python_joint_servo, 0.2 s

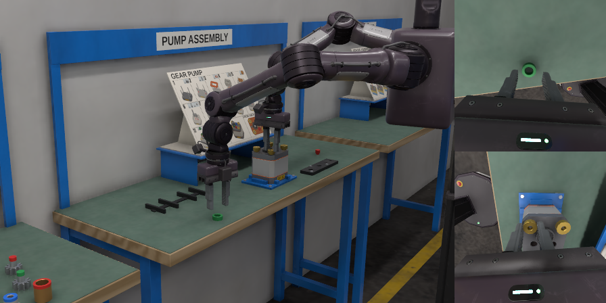R joints 108 -4 -121 75 -62 25 -95, 508 49 984, 0 0 -100, 100 -7 0, 24. L joints 98 53 -125 77 -63 11 -90, 523 406 898, 0 0 -100, -42 -91 0, 43. Torso joints 791. Base. Camera -177 1721 1444, 44 -86 -26, -89 -46 1
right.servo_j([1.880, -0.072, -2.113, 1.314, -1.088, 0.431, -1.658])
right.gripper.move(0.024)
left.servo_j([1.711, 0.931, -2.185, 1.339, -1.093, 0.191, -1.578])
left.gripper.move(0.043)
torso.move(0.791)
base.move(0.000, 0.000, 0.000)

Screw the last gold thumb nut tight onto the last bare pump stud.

right.servo_j([1.833, -0.039, -2.043, 1.308, -1.150, 0.367, -1.355])
right.gripper.move(0.000)
